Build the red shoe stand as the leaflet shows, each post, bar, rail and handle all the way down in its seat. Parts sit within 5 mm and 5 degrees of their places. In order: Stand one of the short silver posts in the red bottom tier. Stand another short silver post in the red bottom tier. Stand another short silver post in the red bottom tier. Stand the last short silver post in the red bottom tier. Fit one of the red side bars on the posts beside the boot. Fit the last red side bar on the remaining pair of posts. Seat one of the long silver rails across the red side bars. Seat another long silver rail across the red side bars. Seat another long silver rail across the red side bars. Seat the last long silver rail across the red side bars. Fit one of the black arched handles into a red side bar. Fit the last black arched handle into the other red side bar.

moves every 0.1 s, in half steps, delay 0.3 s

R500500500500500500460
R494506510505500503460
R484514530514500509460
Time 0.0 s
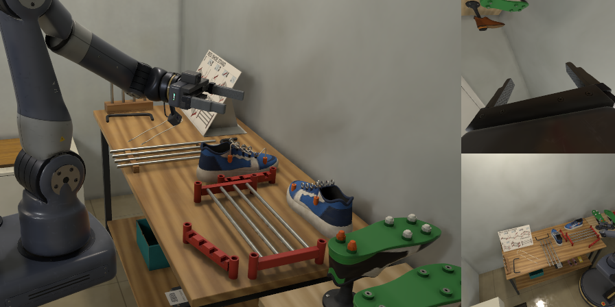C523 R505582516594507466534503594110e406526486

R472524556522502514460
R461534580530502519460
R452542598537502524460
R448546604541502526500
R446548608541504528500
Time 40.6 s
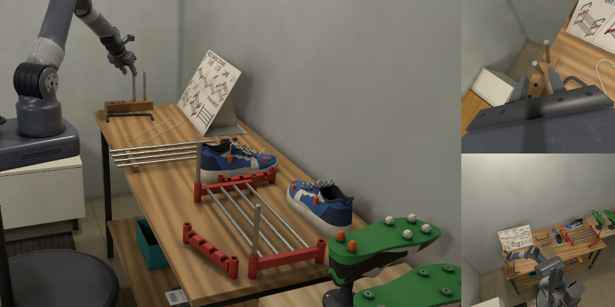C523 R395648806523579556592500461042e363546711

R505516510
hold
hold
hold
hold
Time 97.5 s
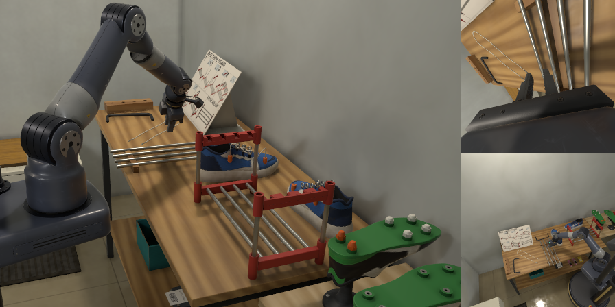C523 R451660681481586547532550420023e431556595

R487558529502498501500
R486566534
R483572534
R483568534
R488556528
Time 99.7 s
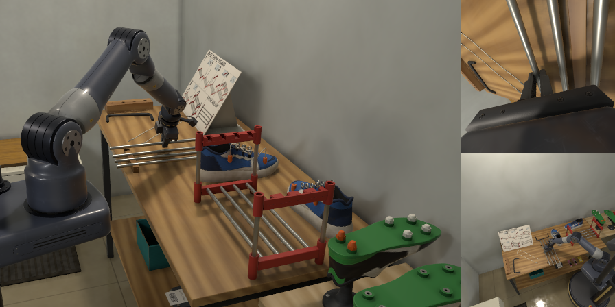C523 R445681693481586547533551420011e431573608

R542418413500528500500
R546418411500528500500
R546420411500528500500
R543420411500528500500
R543418411499528502500
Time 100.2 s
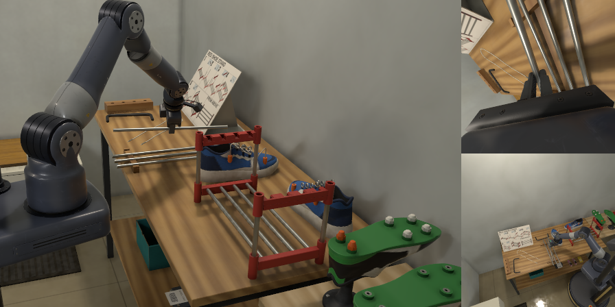C523 R455659675491586551515551416011e430551591

R544418410497528501500
R547424409498528499500
R552426408500530500500
R558436406500530500500
R564444403500532500500
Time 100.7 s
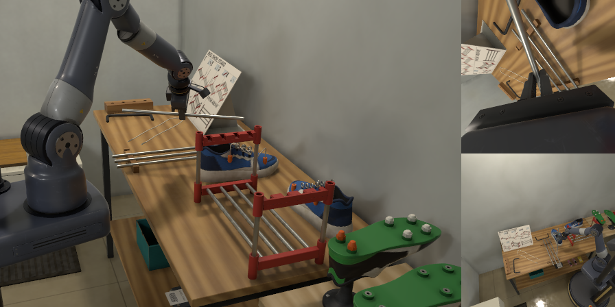C523 R467638652504586551493551414011e424536568

R571456400500536500500
R578468400498536499500
R584484402497536501500
R588496404500538500500
R590508408500538500500
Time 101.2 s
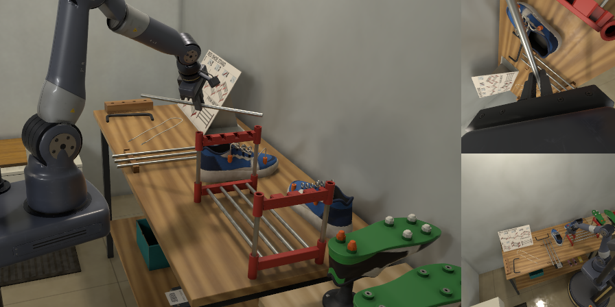C523 R483621626519585548468552421011e416529550

R594518410498536499500
R594526412498536499500
R593532414500536500500
R596534414500536500500
R593534414498534499500
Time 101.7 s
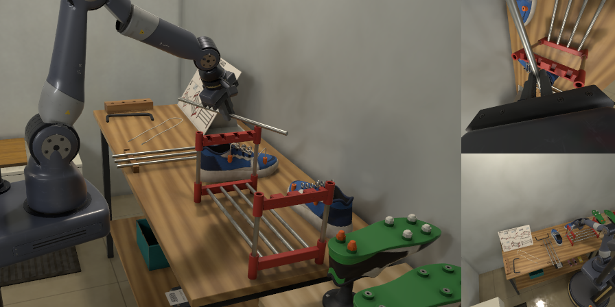C523 R507621601533586539443551436011e421529546

R588532418498532499500
R579528426500530500500
R561522444501524498500
R540514461499516497500
R520506479498508499500
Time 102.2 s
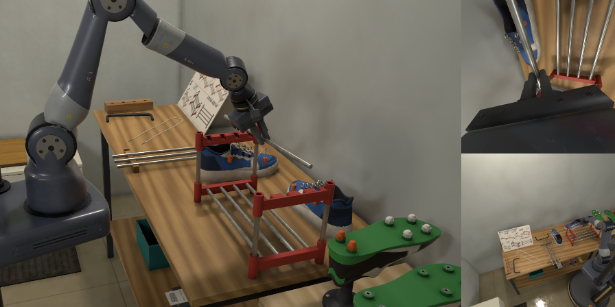C523 R531630578543586527426551457011e436534545

hold
R500500500
hold
hold
hold
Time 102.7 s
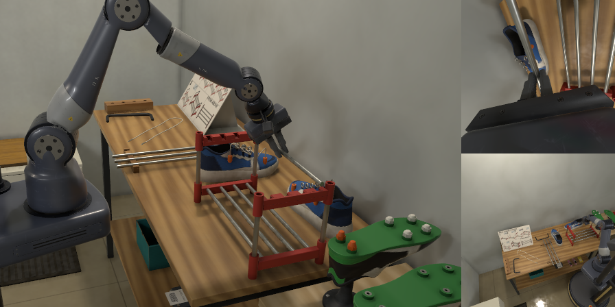C523 R541633569547586521421551467011e443538543

hold
hold
hold
R497498501
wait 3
R497510501
R494518501500502500500
R497522501
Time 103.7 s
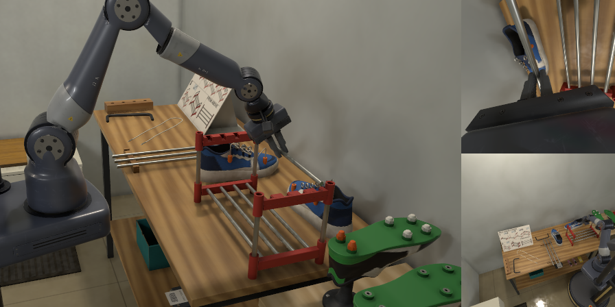C523 R541633570547586521421551467011e443538543

R498518499
R498510499
hold
hold
R498508499
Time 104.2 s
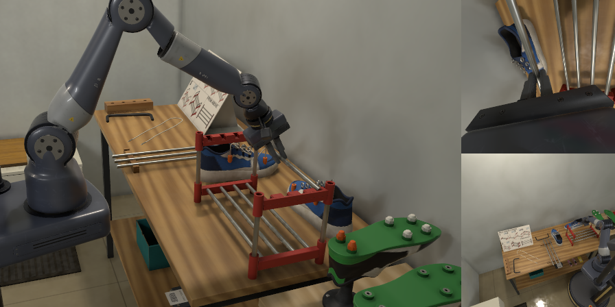C523 R541638570547586520420551467011e445539544

R498516499
R498512499
hold
hold
hold
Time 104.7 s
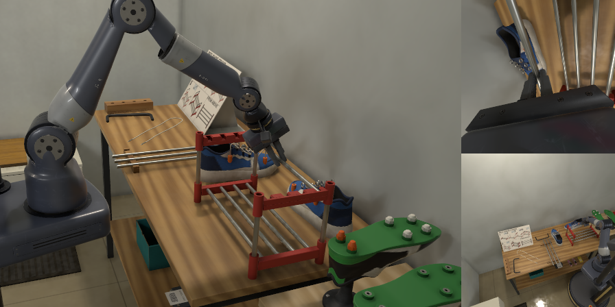C523 R541640570547586520421551467011e446540544

R500502500500500500510
R500502500500500500509
hold
hold
R498496499
hold
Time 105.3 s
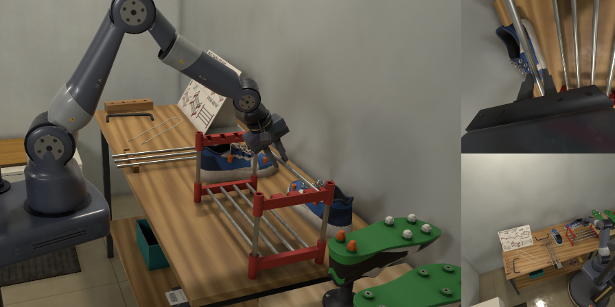C523 R541640570547586520421551467020e446540544

R498498499
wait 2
R487478494
R473458498500498500503
R455450526496486500500
R441460565490472496500
